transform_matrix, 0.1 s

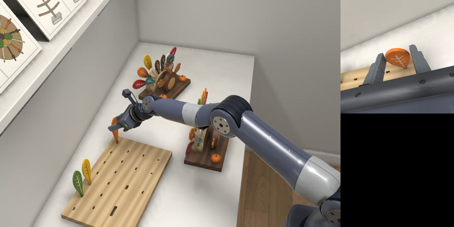R 810 -349 138, 76 -10 -64, -13 -99 0, 47. Base. Camera 381 562 1096, 16 -72 -68, -98 -22 0
matrix: 0.638 -0.129 0.759 0.810 -0.084 -0.992 -0.098 -0.349 0.765 -0.001 -0.644 0.138; gripper: 0.047
base: 0.000 0.000 0.000

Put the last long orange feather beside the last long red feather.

matrix: 0.638 -0.138 0.757 0.810 -0.090 -0.990 -0.104 -0.349 0.765 -0.001 -0.645 0.138; gripper: 0.032
